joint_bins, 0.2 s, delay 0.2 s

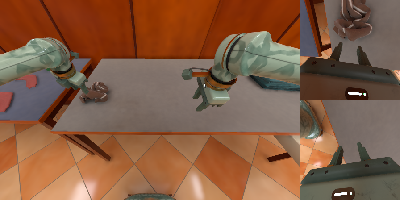R joints 109 50 -81 128 126 -116 26, 469 -186 924, 21 1 -98, 98 0 21, 45. L joints 104 58 -83 105 109 -112 64, 581 337 892, 26 17 -95, -27 -93 -24, 45. Torso joints 189. Base. Head 0 48. Camera 215 0 1219, 67 0 -74, 0 -100 0

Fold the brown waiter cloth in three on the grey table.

128 128 128 128 128 128 128 103 125 128 125 143 114 124 122 105 128 128 128 128 128 128
